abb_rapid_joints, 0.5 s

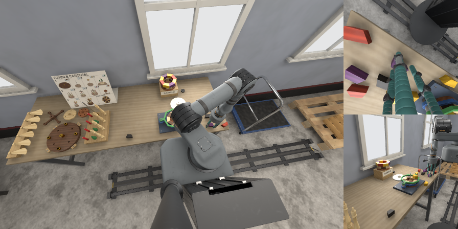R joints -25 92 72 109 28 0 8, 320 -225 31, -1 1 -100, -97 24 1, 53. Torso joints 906. Base. Camera 3 159 940, 46 -7 -89, -16 -99 0
MoveAbsJ [-24.5,92.5,71.7,109.0,28.3,-0.4,8.1], vmax, fine, tool0;
g_MoveTo 53.1;
Set_torso [906.0];
Set_base [0.0,0.0,0.0];

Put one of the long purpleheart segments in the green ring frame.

MoveAbsJ [-24.3,92.3,72.0,108.8,28.3,-0.4,8.1], vmax, fine, tool0;
g_MoveTo 31.7;
